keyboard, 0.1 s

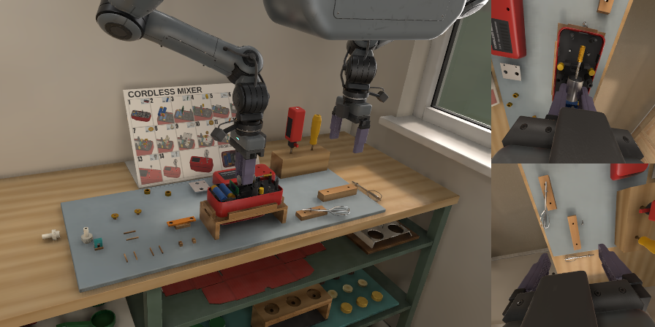R 321 442 1088, 0 100 0, -46 0 89, 94. L 33 492 928, 0 100 0, 45 0 -89, 26. Base. Camera 642, 3 44 90, 100 -7 0

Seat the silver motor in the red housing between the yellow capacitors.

L> f3 x8
